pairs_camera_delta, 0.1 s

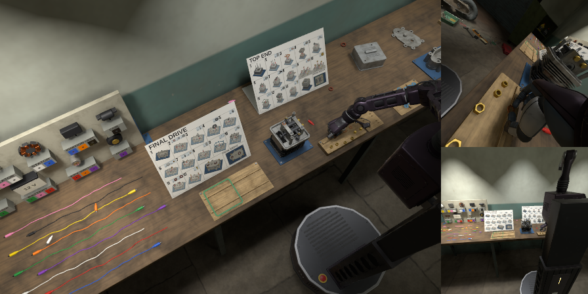R 538 -49 1561, 5 47 88, -91 38 -16, 4, tips 15 26 90, 16 49 91, 6 37 55, -8 33 50, -18 33 45. Base. Camera 1407, -5 -48 -88

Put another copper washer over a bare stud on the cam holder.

position x=-3 y=-6 z=-9 grip=-4 thumb thumb_x=+0 thumb_y=+4 thumb_z=-1 index index_x=+1 index_y=-4 index_z=-2 middle middle_x=+0 middle_y=+1 middle_z=+0 ring ring_x=+0 ring_y=+0 ring_z=+0 little little_x=+0 little_y=+0 little_z=+0 | base forward=+0 left=+0 turn_left=+0.0
